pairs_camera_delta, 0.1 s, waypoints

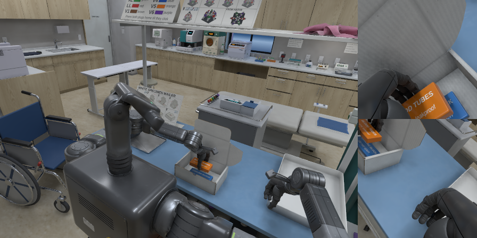R 354 323 813, -23 89 39, 15 -36 92, 34, tips 15 22 124, 21 71 125, 4 71 125, -12 72 122, -27 74 109. L 124 238 1084, -5 89 44, -54 35 -76, 50, tips 15 -13 124, 21 -78 126, 4 -79 126, -13 -79 121, -28 -77 109. Base. Camera 788, 4 -89 -45

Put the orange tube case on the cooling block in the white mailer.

R: position x=+0 y=+0 z=+0 rotation rx=+0.1 ry=+0.0 rz=-0.7 grip=-1 thumb thumb_x=+0 thumb_y=+0 thumb_z=+0 index index_x=+0 index_y=-1 index_z=+0 middle middle_x=+0 middle_y=+1 middle_z=+2 ring ring_x=+0 ring_y=+0 ring_z=-1 little little_x=+0 little_y=+0 little_z=+0 | L: position x=-1 y=+27 z=+16 rotation rx=+0.1 ry=-2.2 rz=-1.4 grip=-14 thumb thumb_x=+0 thumb_y=-27 thumb_z=-6 index index_x=-1 index_y=+15 index_z=-2 middle middle_x=+0 middle_y=+8 middle_z=-1 ring ring_x=+0 ring_y=+3 ring_z=+0 little little_x=+0 little_y=+1 little_z=+0 | base forward=+0 left=-1 turn_left=+0.0
